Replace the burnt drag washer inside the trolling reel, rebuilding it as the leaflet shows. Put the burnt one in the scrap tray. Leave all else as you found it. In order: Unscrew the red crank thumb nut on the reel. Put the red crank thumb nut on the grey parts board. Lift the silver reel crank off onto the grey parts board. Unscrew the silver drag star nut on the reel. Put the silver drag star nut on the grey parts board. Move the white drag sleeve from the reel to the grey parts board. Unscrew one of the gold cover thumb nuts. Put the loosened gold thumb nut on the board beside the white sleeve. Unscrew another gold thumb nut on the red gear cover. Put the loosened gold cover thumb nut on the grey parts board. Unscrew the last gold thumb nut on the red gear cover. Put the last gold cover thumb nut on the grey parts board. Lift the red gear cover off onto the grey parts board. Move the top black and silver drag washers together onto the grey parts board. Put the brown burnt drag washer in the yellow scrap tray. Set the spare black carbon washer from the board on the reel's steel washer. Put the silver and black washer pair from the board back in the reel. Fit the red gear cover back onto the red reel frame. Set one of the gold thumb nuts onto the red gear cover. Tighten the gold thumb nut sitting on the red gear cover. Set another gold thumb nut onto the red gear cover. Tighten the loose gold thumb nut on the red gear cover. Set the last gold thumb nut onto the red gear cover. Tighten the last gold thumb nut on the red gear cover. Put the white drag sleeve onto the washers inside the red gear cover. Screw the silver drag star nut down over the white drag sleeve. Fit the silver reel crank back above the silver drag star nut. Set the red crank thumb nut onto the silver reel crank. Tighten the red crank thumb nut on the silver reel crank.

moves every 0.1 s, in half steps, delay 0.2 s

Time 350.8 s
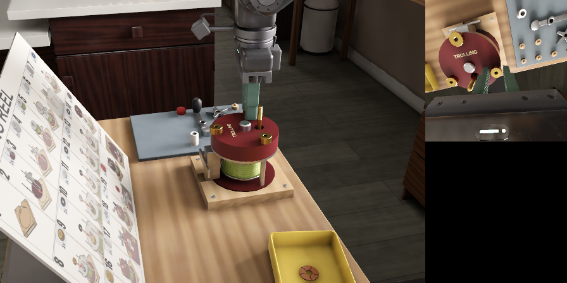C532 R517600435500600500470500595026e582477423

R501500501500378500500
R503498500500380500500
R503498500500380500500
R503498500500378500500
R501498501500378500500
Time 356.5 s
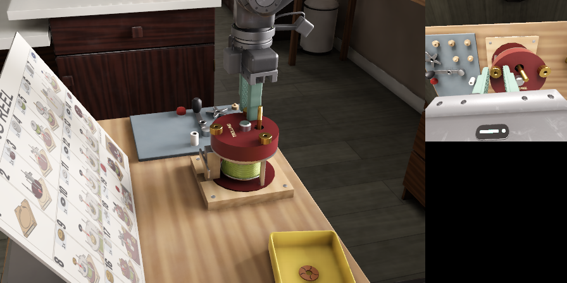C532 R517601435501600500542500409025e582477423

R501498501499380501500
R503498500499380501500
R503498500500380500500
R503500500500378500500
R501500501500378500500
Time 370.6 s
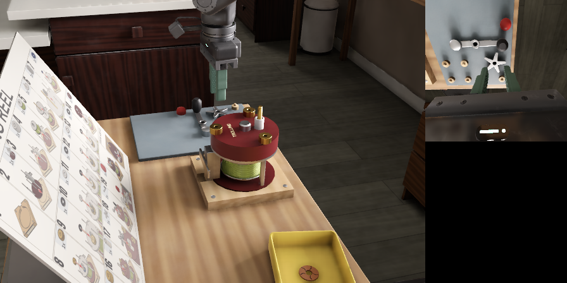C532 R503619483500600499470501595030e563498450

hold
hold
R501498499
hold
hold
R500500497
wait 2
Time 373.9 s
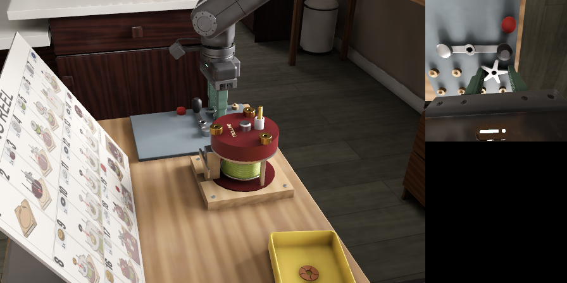C532 R503626482500600500469500595045e561502450

R503440497500492500500
R504406493500488500500
R507386480500484500500
R511384467500482500500
R517394445500482500500
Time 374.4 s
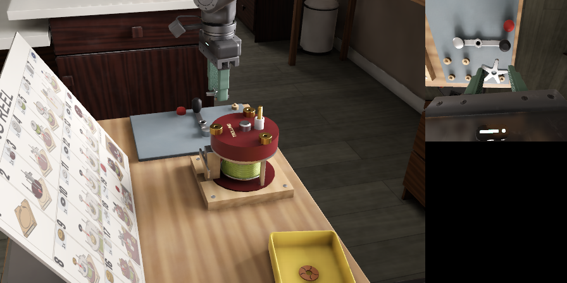C532 R504608480500600500461500592045e568491447

R523412424500482500500
R529442402500480500500
R532470389500480500500
R533488382499482499500
R535496381499482499500
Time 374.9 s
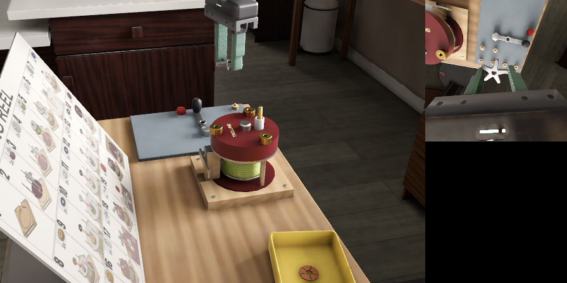C532 R510588459499600501445499584045e583477434

R535500381500482500500
R535500386499484501500
R529502411497486500500
R521502438499490499500
R510502468
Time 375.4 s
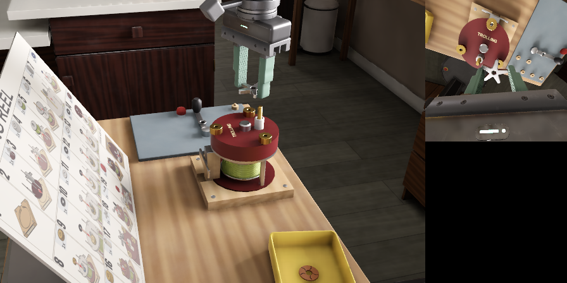C532 R519588429500600500433500574045e591472421

hold
hold
hold
hold
hold
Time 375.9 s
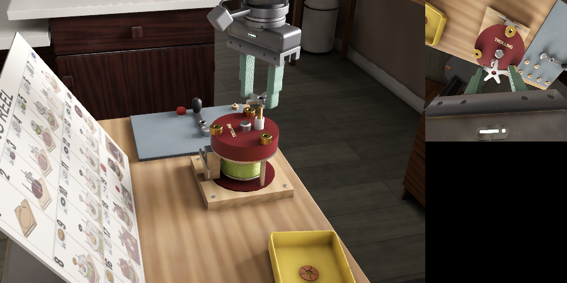C532 R520589425500600500432500573045e592472419

hold
hold
R503498503
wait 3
R503506500
R503510500
R503512500
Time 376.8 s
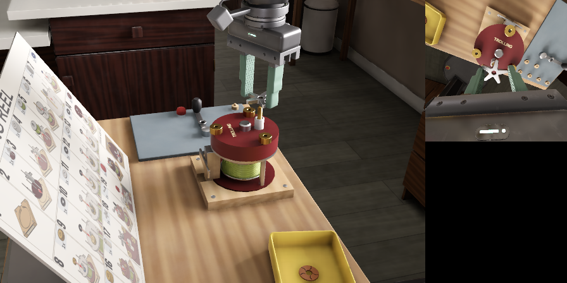C532 R520589425500600500432500573045e591472419

R503512500
R503516500
R503520500
R501516501
R501510501
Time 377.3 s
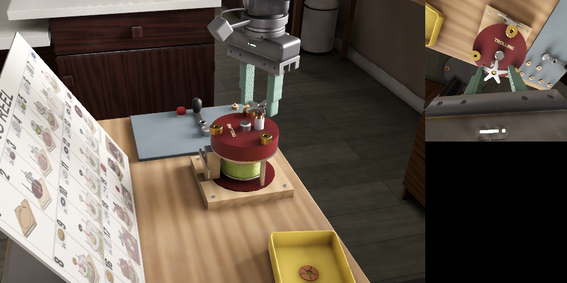C532 R520594425500600500432500573045e589473419

hold
hold
R504500501500544500500
R506500503500588500500
R506500503500606500500
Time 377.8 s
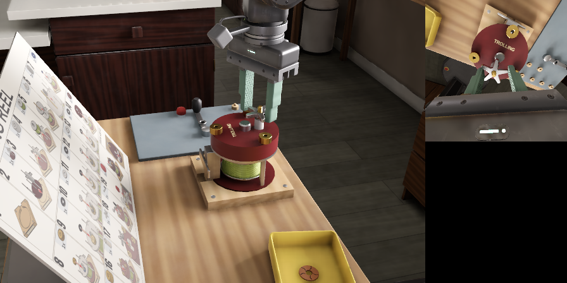C532 R520595425500600500441500581045e588474419

R507500501500608500500
R507500501500608500500
R506500500500600500500
R506498500500564500500
hold
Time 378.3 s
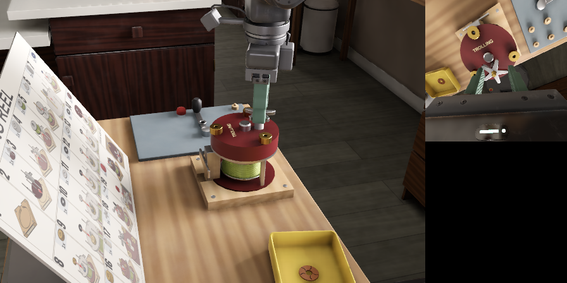C532 R521595426500600500533500594045e588473419

hold
hold
R503498500500500500511
hold
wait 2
R495502509500496500500
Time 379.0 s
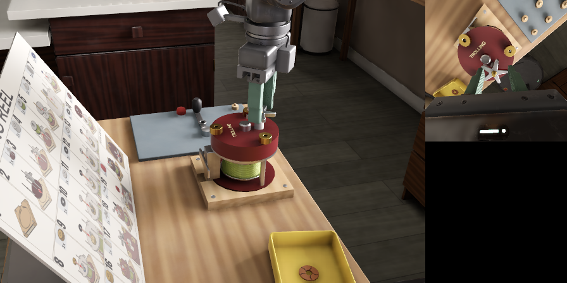C532 R521595426500600500543500590051e589473419

R483508522500490500500
R478510534500486500500
R482504538501484501500
R494500540501484501500
R506498538500486500500
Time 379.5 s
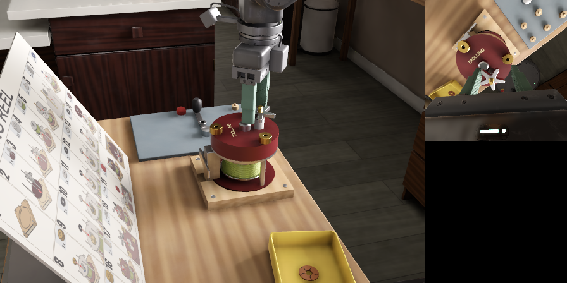C532 R518597429500600500538500593056e586475421

R516498536500486500500
R524498530500484500500
R532498518500484500500
R537498507500484500500
R537498495501484501500
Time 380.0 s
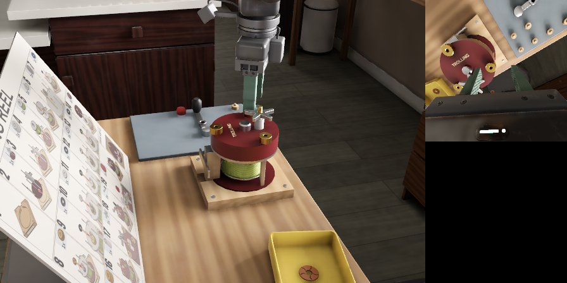C532 R519597438500600500524500597056e586475425

R530500484500484500500
R523498475500486500500
R514498467500486500500
R504498463500484500500
R494500462500484500500
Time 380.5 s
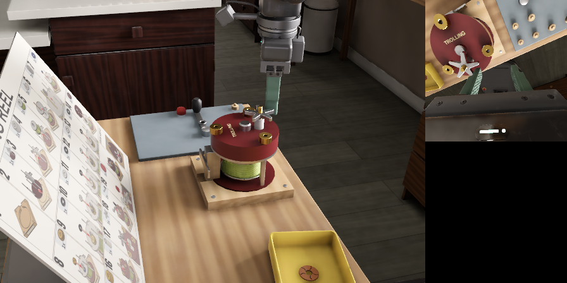C532 R527597437500600500510500599056e591472424

R481500464500484500500
R473498470500484500500
R464498481500486500500
R460498491499486501500
R459500504499484501500
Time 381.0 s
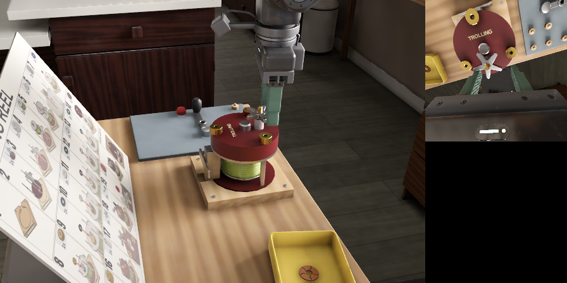C532 R523597427500600501494499600056e588474419

R463498518500484500500
R470498527500486500500
R478498534500486500500
R489498536500486500500
R501500538500484500500
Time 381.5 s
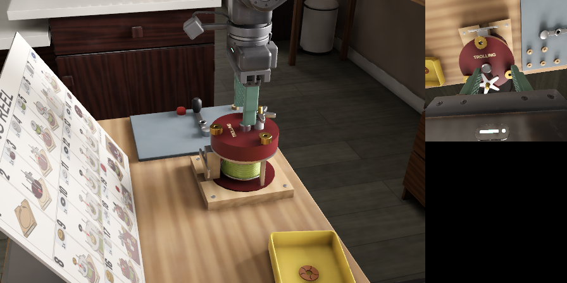C532 R513597430500600500480500598056e582478421

R512500535500484503500
R523498529501484501500
R531498520500486500500
R534498509500486500500
R537498498500484500500
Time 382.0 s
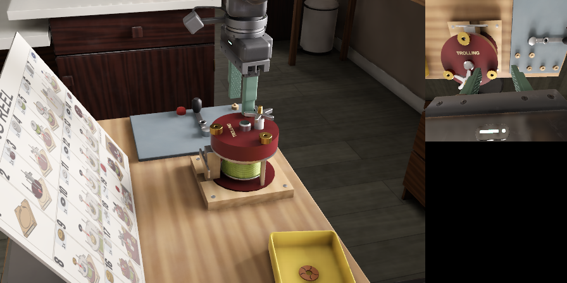C532 R515597438500600500466500594056e584476425

R535498485500484500500
R527498473500484500500
R519498466500484500500
R509498463500484500500
R498498460500484500500
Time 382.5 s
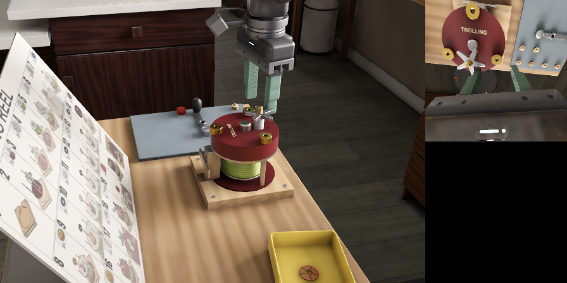C532 R522597436499600500455500589055e588474424

R487500461500484500500
R475500464499486499500
R468498476499486499500
R461498487500486500500
R460498496500484500500
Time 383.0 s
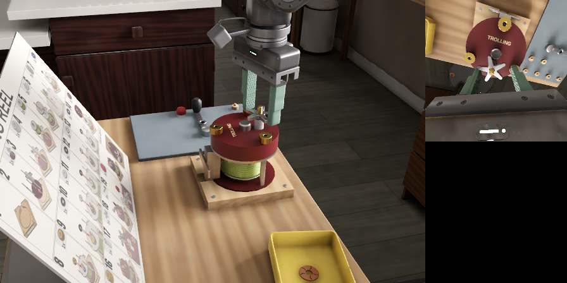C532 R520597426500600500442500582056e587474419

R462500509499484501500
R468498520499486501500
R476498527501486501500
R486498533501484501500
R496498537499484501500
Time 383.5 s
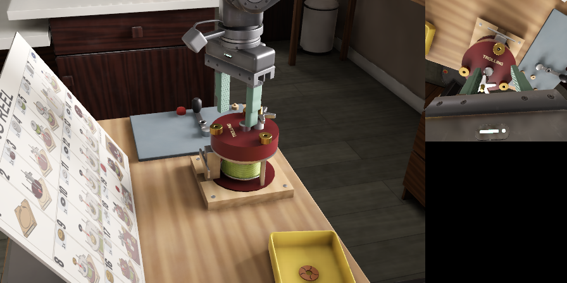C532 R510597426500600499431501573056e581479419

R509498535500486500500
R521498530500486500500
R529500521500484500500
R535498512500484500500
R537498501501484501500
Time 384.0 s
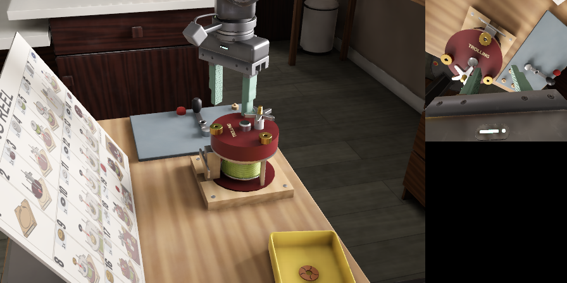C532 R510597434500600500422500562056e580479423

R536498490501484501500
R533498476500484500500
R527498467499484499500
R516500461500484500500
R505500459500486500500
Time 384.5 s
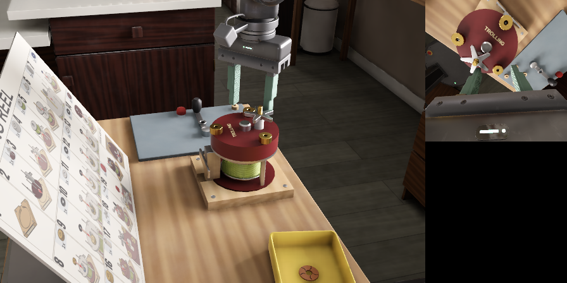C532 R519597433499600500413500549056e586475422

R498498466500484500500
R498494482500480500500
R503492494500482500500
hold
hold
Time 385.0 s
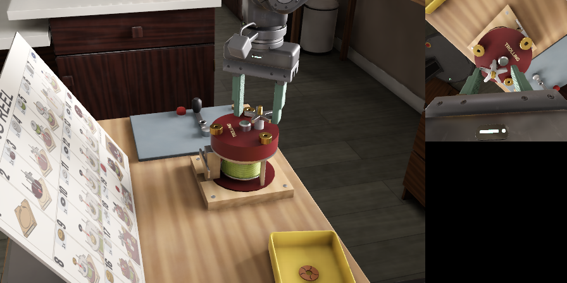C532 R519596425500600500406500534056e587474419

hold
R503498500500500500480
R503498500
hold
hold
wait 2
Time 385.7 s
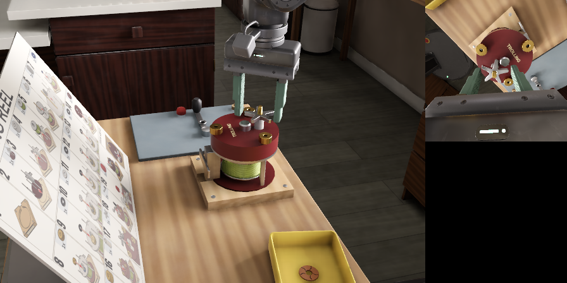C532 R520596425500600500405500532047e587474419

hold
hold
R503498500500514500500
R504498501500528500500
R504498501500534500500
R504498501500536500500
